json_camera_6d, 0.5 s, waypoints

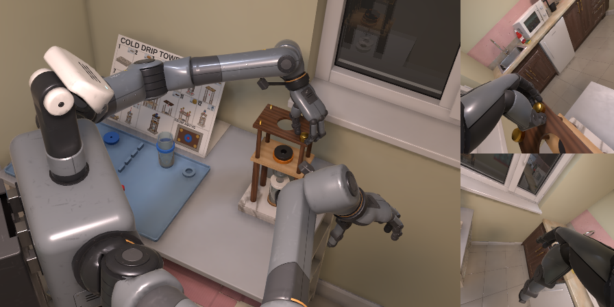R 252 153 1219, -3 69 72, 92 -27 30, 96, tips 17 -13 122, 29 106 123, 6 107 125, -18 107 121. L 195 -51 1659, -5 68 73, -71 -54 46, 23, tips 17 -27 124, 25 -67 125, 6 -66 124, -13 -42 56. Base. Camera 2315, 3 -69 -72
{"right": {"position": [0.252, 0.153, 1.219], "rotation": [-0.402, -0.671, 0.623, 0.915, -0.269, 0.300], "gripper": 0.096, "thumb": [0.017, -0.013, 0.122], "index": [0.029, 0.106, 0.123], "middle": [0.006, 0.107, 0.125], "ring": [-0.018, 0.107, 0.121]}, "left": {"position": [0.195, -0.051, 1.659], "rotation": [-0.705, 0.495, -0.507, -0.707, -0.539, 0.457], "gripper": 0.023, "thumb": [0.017, -0.027, 0.124], "index": [0.025, -0.067, 0.125], "middle": [0.006, -0.066, 0.124], "ring": [-0.013, -0.042, 0.056]}, "base": [0.000, 0.000, 0.000]}

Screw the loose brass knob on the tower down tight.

{"right": {"position": [0.252, 0.153, 1.219], "rotation": [-0.401, -0.671, 0.624, 0.915, -0.269, 0.299], "gripper": 0.096, "thumb": [0.017, -0.013, 0.122], "index": [0.029, 0.106, 0.124], "middle": [0.006, 0.107, 0.125], "ring": [-0.018, 0.107, 0.121]}, "left": {"position": [0.195, -0.051, 1.658], "rotation": [0.242, 0.712, -0.659, -0.970, 0.153, -0.191], "gripper": 0.027, "thumb": [0.017, -0.025, 0.124], "index": [0.025, -0.069, 0.125], "middle": [0.006, -0.067, 0.124], "ring": [-0.014, -0.042, 0.056]}, "base": [0.000, 0.000, 0.001]}
